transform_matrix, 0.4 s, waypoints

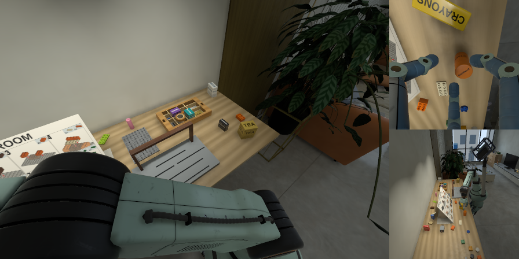R 281 554 1054, 0 -1 -100, -81 59 0, 53, tips 0 -35 147, 30 18 147, -30 17 147. Base. Head -36 49. Camera 35 163 1529, 53 -39 -75, -59 -80 0
matrix: -0.590 -0.808 -0.005 0.281 -0.807 0.590 -0.013 0.554 0.013 -0.004 -1.000 1.054; gripper: 0.053; thumb: 0.000 -0.035 0.147; index: 0.030 0.018 0.147; middle: -0.030 0.017 0.147
base: 0.000 0.000 0.000
head: -0.636 0.850

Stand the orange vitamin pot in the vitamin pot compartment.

matrix: -0.550 -0.835 -0.005 0.264 -0.835 0.550 -0.001 0.587 0.004 0.004 -1.000 1.041; gripper: 0.054; middle: -0.031 0.017 0.147
head: -0.635 0.850
